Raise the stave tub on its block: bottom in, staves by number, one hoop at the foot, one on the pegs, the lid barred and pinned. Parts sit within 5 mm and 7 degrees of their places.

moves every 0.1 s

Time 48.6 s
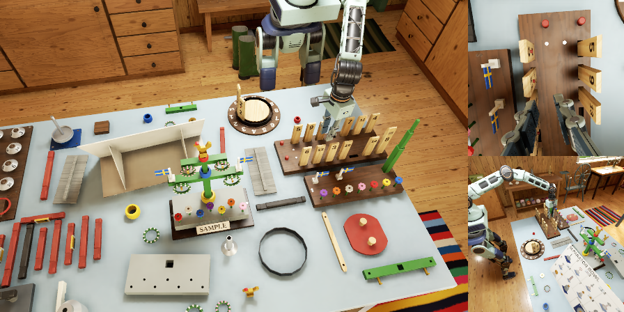C555 R588743447500600500466500594026e596643530

R526501483500519500500
R516501489500512500500
R506501495500506499500
hold
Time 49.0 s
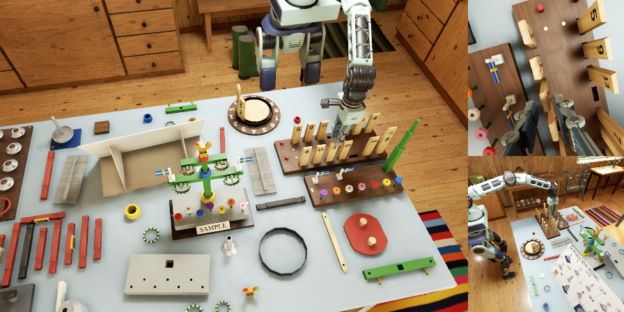C555 R594743443500600501482499598026e597653528

R500500500
hold
R500501500
R500505499
R500510499
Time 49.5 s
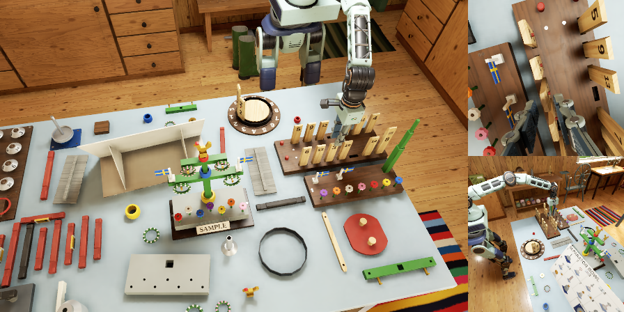C555 R594744443500600500481500598026e596653528

R501517499500499500500
R501521499
R501519499
R500513499
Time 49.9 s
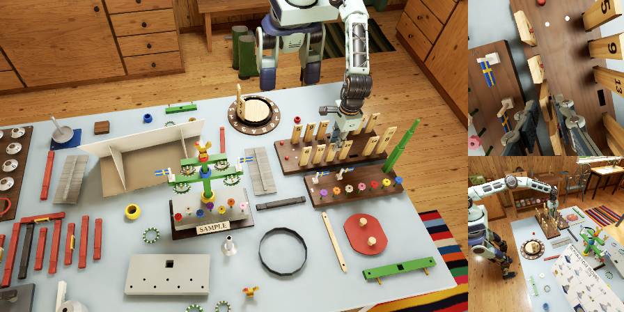C555 R594752442500600500481500598026e596658527

R500506500
hold
R500500500
hold
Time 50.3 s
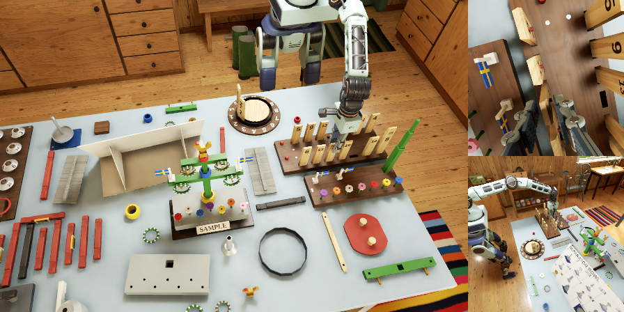C555 R594753442500600500481500598026e596659526

R500500500500500500474
hold
hold
hold
